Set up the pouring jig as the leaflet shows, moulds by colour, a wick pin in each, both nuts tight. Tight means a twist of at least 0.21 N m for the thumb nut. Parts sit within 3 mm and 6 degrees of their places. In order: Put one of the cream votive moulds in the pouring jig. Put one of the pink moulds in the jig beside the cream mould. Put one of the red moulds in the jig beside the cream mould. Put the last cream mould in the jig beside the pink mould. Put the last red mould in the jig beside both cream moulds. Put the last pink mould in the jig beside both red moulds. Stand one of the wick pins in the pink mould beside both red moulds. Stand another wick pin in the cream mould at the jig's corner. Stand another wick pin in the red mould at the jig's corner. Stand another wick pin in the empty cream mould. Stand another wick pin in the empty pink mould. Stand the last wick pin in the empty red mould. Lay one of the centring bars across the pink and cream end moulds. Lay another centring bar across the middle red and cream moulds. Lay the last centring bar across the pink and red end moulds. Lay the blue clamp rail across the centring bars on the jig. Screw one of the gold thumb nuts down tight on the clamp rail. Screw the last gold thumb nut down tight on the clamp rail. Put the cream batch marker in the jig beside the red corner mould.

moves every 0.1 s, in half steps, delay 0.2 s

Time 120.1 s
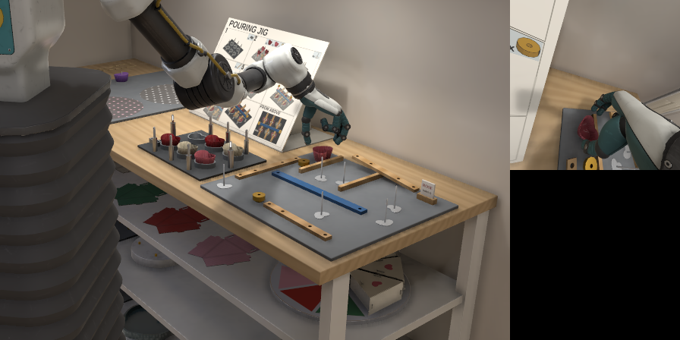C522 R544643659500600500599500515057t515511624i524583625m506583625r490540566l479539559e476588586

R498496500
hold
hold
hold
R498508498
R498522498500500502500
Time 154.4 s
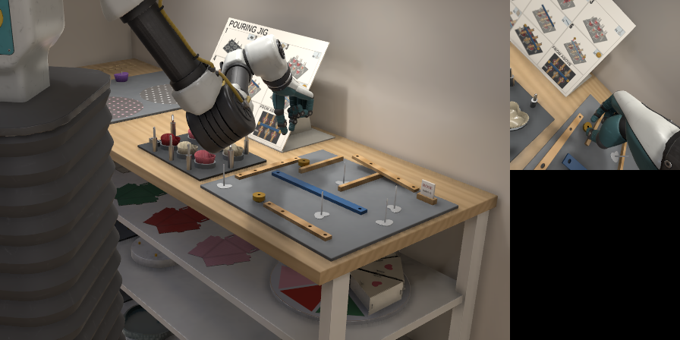C522 R524631643502600502566498575004t515533624i515561626m507544574r490540566l479539560e487592546

R582506437498538502500
R573508440498534500500
R566510447500532500500
R548514460500524500500
R530520474500516500500
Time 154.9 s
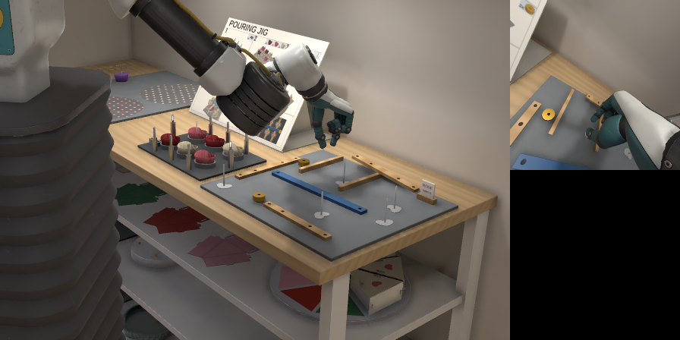C522 R546633627500600500587500549004t515533624i515561626m507544574r490540566l479539560e500580536

R514520486
R505510497
hold
hold
hold
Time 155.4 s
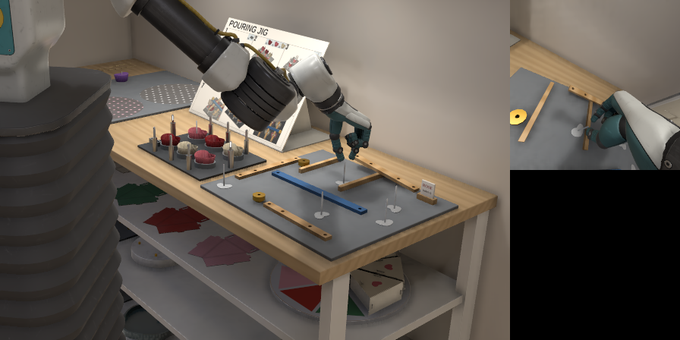C522 R553638621500600500593500538004t515533624i515561626m507544574r490540566l479539560e501579535

hold
R498498500
R498500500
R496510499
R496520501498502500500
R496524501
R498520502
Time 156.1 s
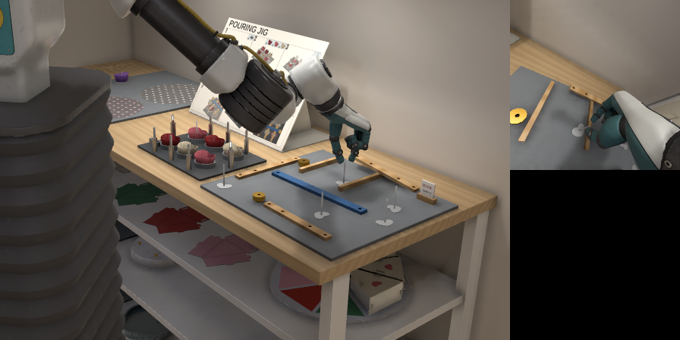C522 R553640620500600500593500538004t515533624i515561626m507544574r490540566l479539560e500580536

R498510500
hold
hold
hold
hold
hold
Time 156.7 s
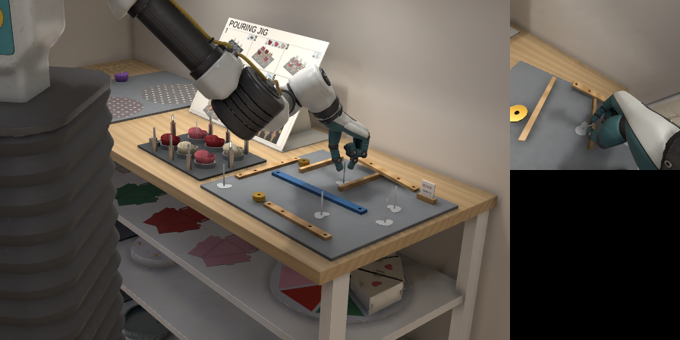C522 R553644621500600499593500537004t515533624i515561626m507544574r490540566l479539560e497583538

R498496502
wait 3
Rt500505500i501494500
hold
Rt500505500i501494500
Rt500505500i501494499
Rt500505500
Rt500502499i500497499
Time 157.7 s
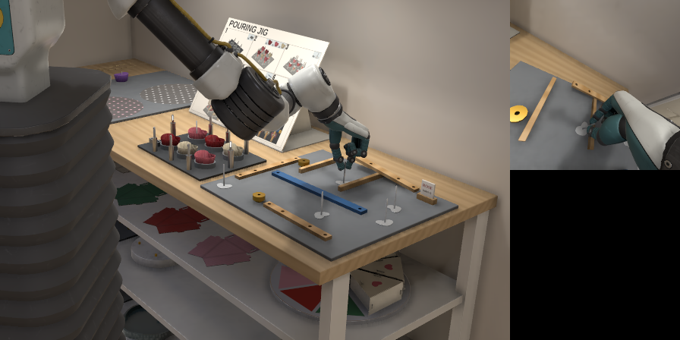C522 R553644621500600499593500537000t515538625i516555626m507544574r490540566l479539560e497583538

Rt500503498i500497499m500500498r500500499l500500499
Rm500500497r500501498l500500498
hold
Rm500500498r500501498l500500498
hold
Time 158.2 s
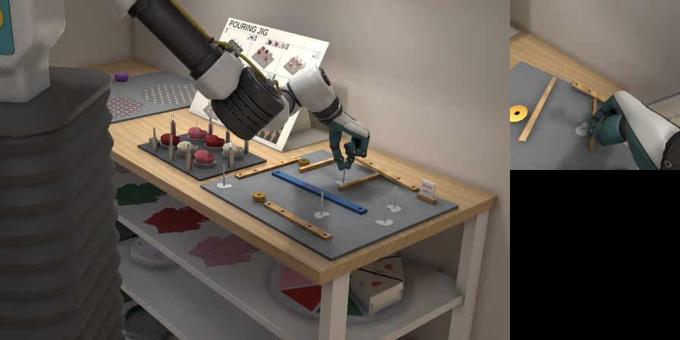C522 R553644621500600499593500537000t515539624i516554626m507544573r490540565l479539559e497583538

R498494502
R500486502
R498472502
R483460508500504500500
R463454521500510500500
R436462537500520498500
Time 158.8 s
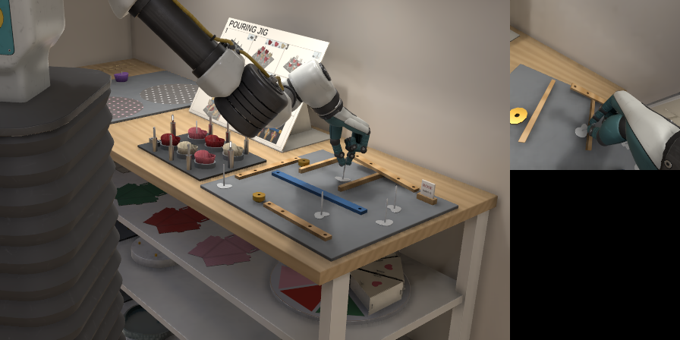C522 R553640621500600499593500537000t515539624i516554626m507544571r490541563l478539557e498582537

R413472554500528498500
R398480562500532500500
R396484564500532500500
R396488564498534500500
R396490564498534498500
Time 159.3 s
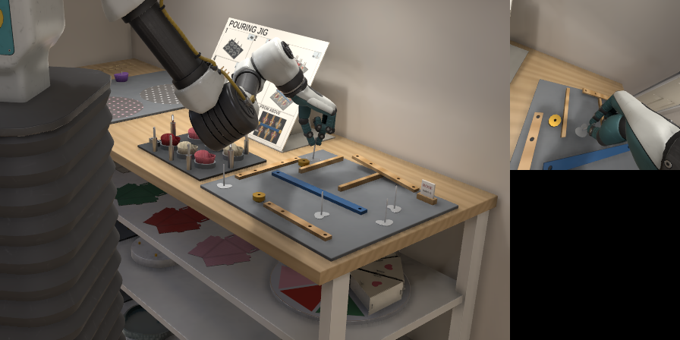C522 R534633632501600500599499516000t515539624i516554626m507544571r490541563l478539557e486593549

R396490564498534498500
R396492562498532498500
R396494562500532500500
R401498558500532500500
R412504552500528498500
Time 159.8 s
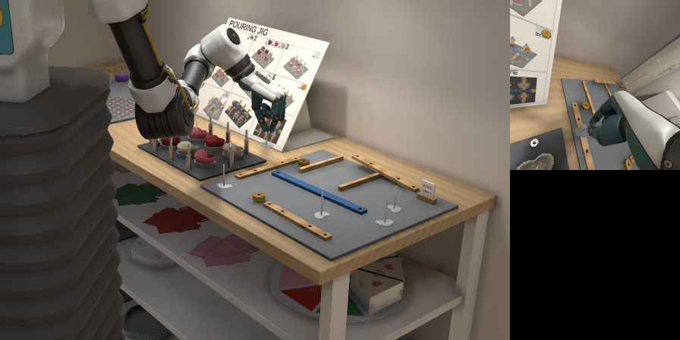C522 R508631648502600499599498487000t515539624i516554626m507544571r490541563l478539557e458600575

R425510544498522498500
R450520527500516500500
R474526512
R490518503
R496504499
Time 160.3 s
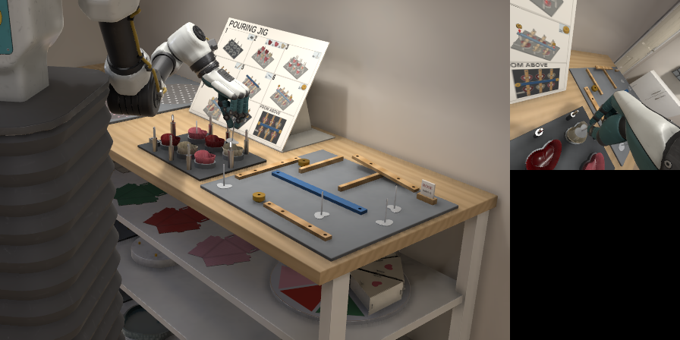C522 R489634659502600498594497466000t515539624i516554626m507544571r490541563l478539557e441595592

R498496500500500500500
hold
hold
hold
hold
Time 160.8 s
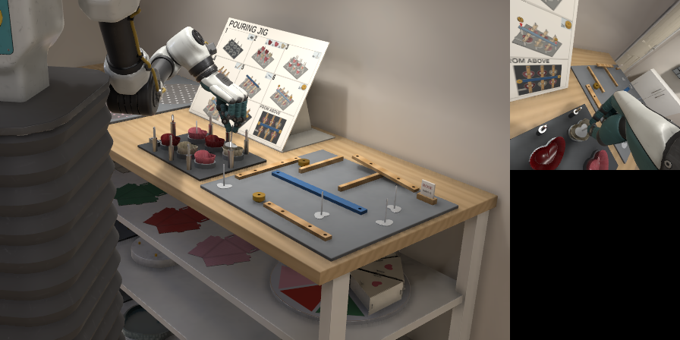C522 R489636660502600498594497466000t515539624i516554626m507544571r490541563l478539557e441594592

hold
R499498496
hold
hold
hold
R496498497501498496500
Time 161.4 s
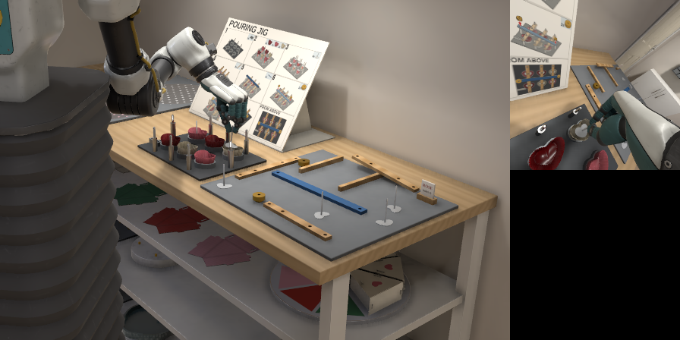C522 R489636660502600498594497466000t515539624i516554626m507544571r490541563l478539557e441595592

R496498497499496494500
R496500497497496492500
R496500499497496492500
R496502499497494492500
R496504499499494494500
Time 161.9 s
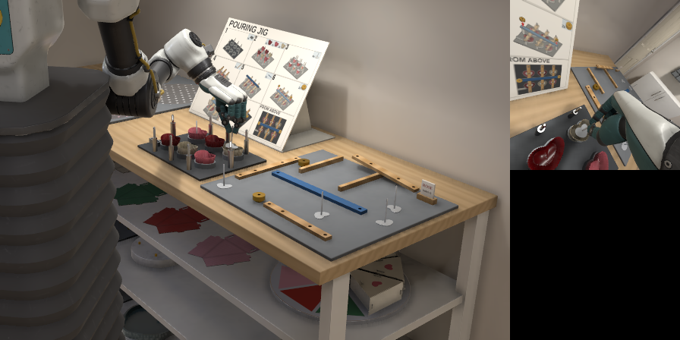C522 R489637659506600498595494468000t515539624i516554626m507544571r490541563l478539557e440595591

R496510497499496496500t501502500m500500499
R496518497
R496522497
R498520498
R498510498
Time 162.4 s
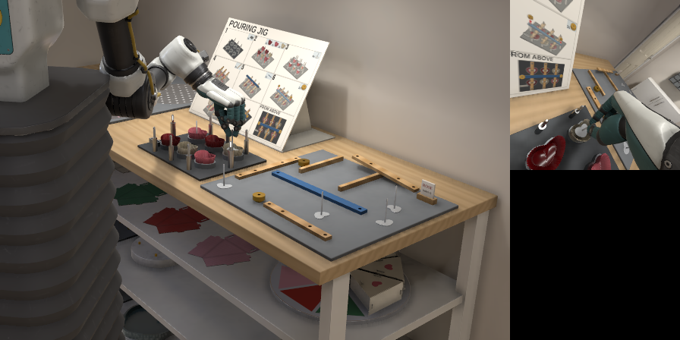C522 R489640659511599496595489472000t515538624i516554626m507544570r490541563l478539557e438595591

hold
hold
hold
Rt500501500i500499500
Rt500499500i500501500
Rt500497500i500503500
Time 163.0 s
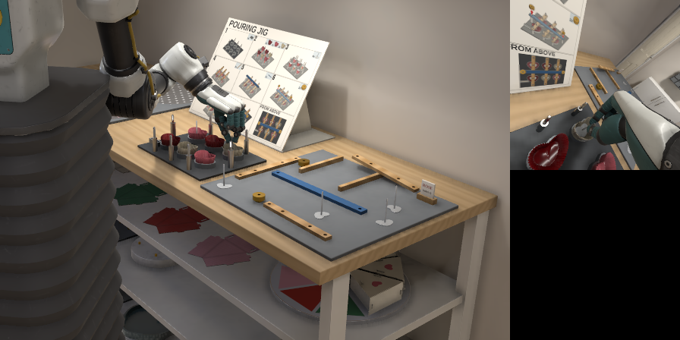C522 R489643659511599496595489472000t515538625i516554626m507544570r490541563l478539557e438595590

Rt500494500i499505500
Ri499506500m500500502r500500501l500500501
Rt500497500r500500502l500500502
Rm500499503
Rt500501500m500500502
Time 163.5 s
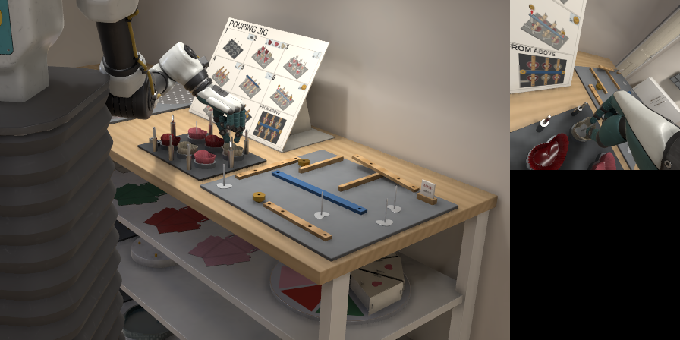C522 R489643659511599496595489472003t515533625i516558626m507544570r491541563l478539557e438595590

R498482500r500499501l501500501
R500468498m500500501
R507454491
R519452479500504500500
R544462460502508500500
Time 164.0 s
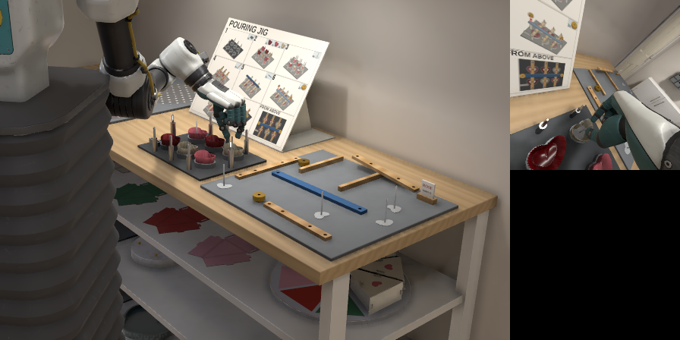C522 R489639659511599496595489472004t515533625i515561626m507544574r491540565l479539559e438595591

R569476441502510502500
R583488429502512502500
R583490429502512502500
R581492429500512502500
R581492429500514502500
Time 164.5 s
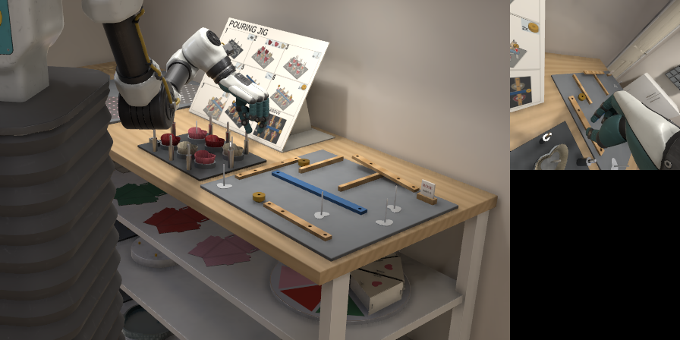C522 R504633647509600497593491464004t515533625i515561626m507544574r491540566l479539559e448599583

R581494431502514502500
R583496429502512502500
R583496429502512502500
R583496429502512502500
R581496431502512502500
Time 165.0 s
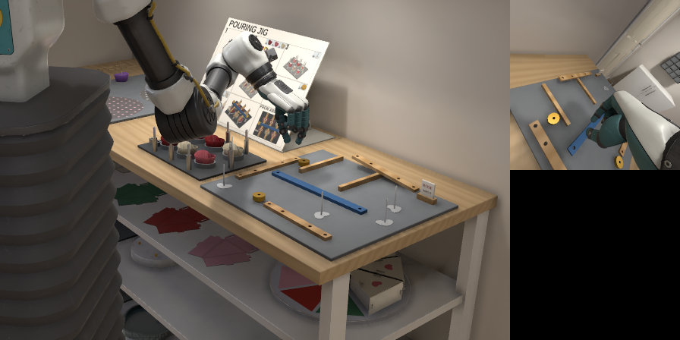C522 R526632629506600497589493454004t515533625i515561626m507544574r491540566l479539559e468599569

R581496431500512502500
R581498431500514502500
R583498429502514502500
R581500429504512503500
R581500431502512502500
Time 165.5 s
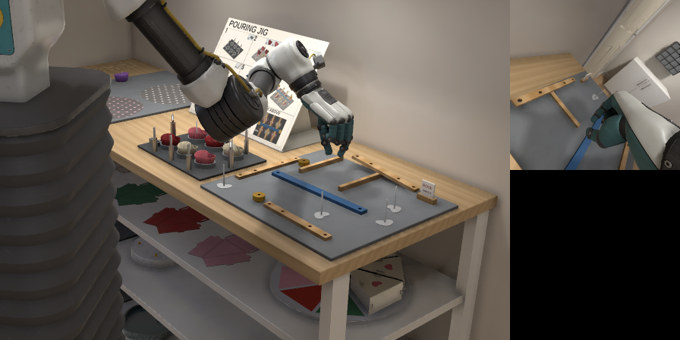C522 R546632613504600498584496445004t515533625i515561626m507544574r491540566l479539559e489591554

R578502433502512502500
R578502435502512502500
R569504441502510500500
R556506451502508500500
R535514467500506500500
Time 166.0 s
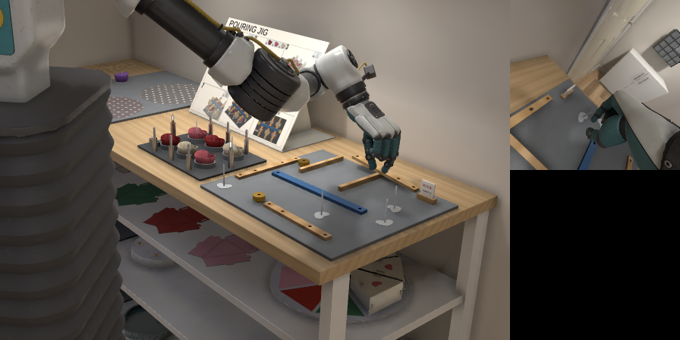C522 R569634593501600500577499436004t515533625i515561626m507544574r491540566l479539559e503576542

R519518481500504500500
R505514493
R500504498
hold
hold
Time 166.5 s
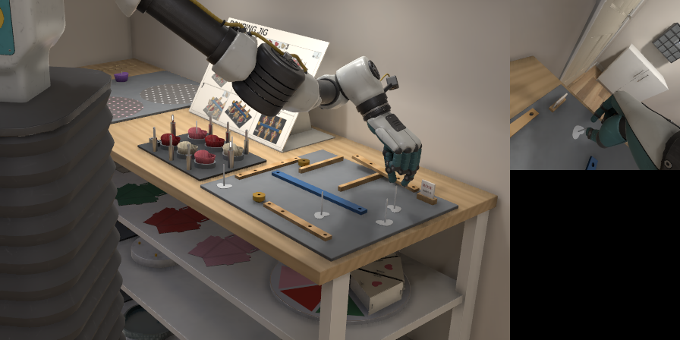C522 R576638587500600500574500433004t515533625i515561626m507544574r491540566l479539559e505574542

hold
hold
hold
R498494502
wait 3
R494510499
R494522501
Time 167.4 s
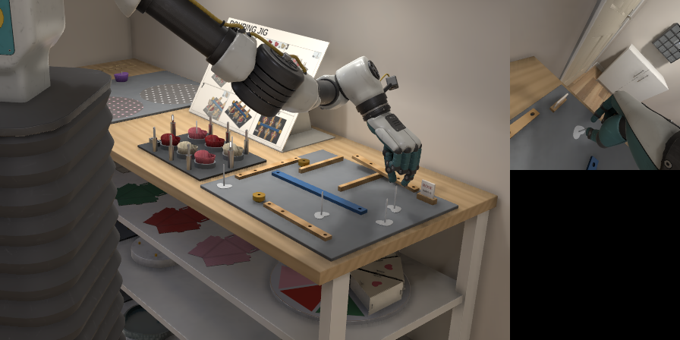C522 R576638588500600500574500433004t515533625i515561626m507544574r491540566l479539559e505574542

R494526501
R496518499
R496510499
hold
hold
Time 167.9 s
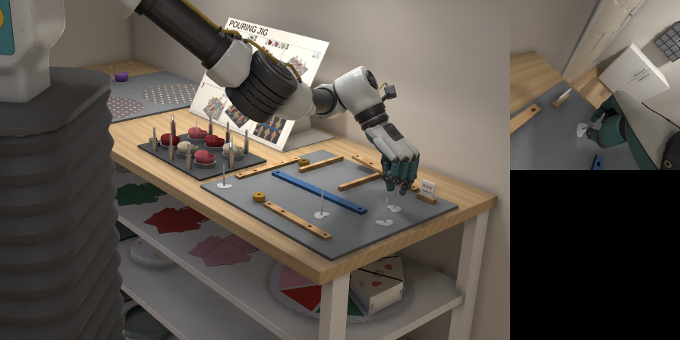C522 R576643588500600500574500433004t515533625i515561626m507544574r491540566l479539559e502578545

hold
Rt500506500i501494500
hold
Rt500506500i501493500
Rt500506499i501494499
Rt500504499m500500499l500500499
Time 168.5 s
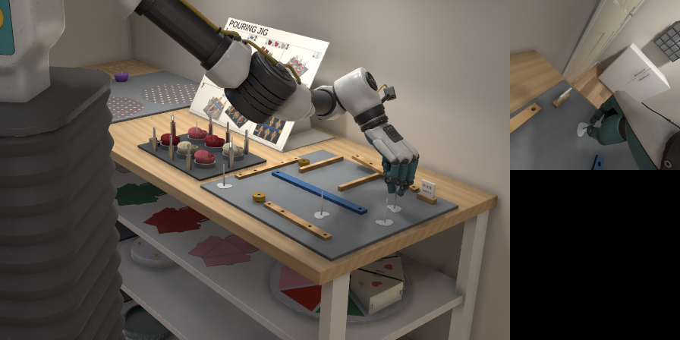C522 R576644588500600500574500433000t515538625i516556626m507544574r491540566l479539559e502578545

Rm500500498r499500498
Rm500500497l500500498
Rr500501498
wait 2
R498484500
R496472499500498500500
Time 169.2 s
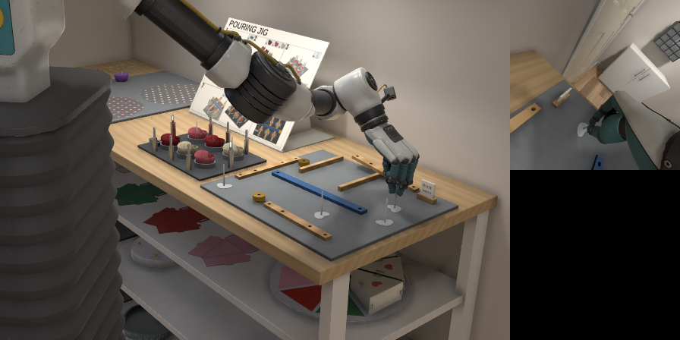C522 R576644588500600500574500433000t515539625i517554626m507544571r490541563l479539557e502578545

R487470508500490500500
R473474516500480500500
R460478527500470500500
R451478531500464500500
R446482535500460502500
